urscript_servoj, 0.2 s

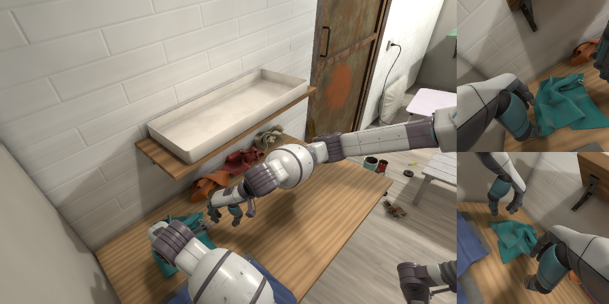R joints 92 18 -59 94 23 -93 62, 848 37 105, 7 -1 -100, 99 -12 7, 45, tips 21 26 153, 30 90 155, 6 91 155. L joints 91 26 -38 66 54 -66 -10, 999 189 109, 10 -3 -99, -86 50 -11, 45, tips 21 -26 153, 30 -91 155, 6 -91 155. Torso joints 373. Base. Camera 617 558 844, 27 -75 -61, -96 -25 -11
servoj([1.6063, 0.3121, -1.0335, 1.6405, 0.4057, -1.6211, 1.0838]) # right
rq_move(159) # right
set_thumb([0.021, 0.026, 0.153]) # right
set_index([0.030, 0.090, 0.155]) # right
set_middle([0.006, 0.091, 0.155]) # right
servoj([1.5963, 0.4468, -0.6608, 1.1597, 0.9399, -1.1530, -0.1770]) # left
rq_move(159) # left
set_thumb([0.021, -0.026, 0.153]) # left
set_index([0.030, -0.091, 0.155]) # left
set_middle([0.006, -0.091, 0.155]) # left
set_torso([0.373])
set_base([0.000, 0.000, 0.0000])

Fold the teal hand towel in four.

servoj([1.6102, 0.2611, -1.0416, 1.5478, 0.3995, -1.5849, 1.0716]) # right
set_middle([0.006, 0.090, 0.155]) # right
servoj([1.6264, 0.4195, -0.6658, 1.0474, 0.9864, -1.1572, -0.2868]) # left
rq_move(158) # left
set_base([0.000, 0.000, 0.0002])
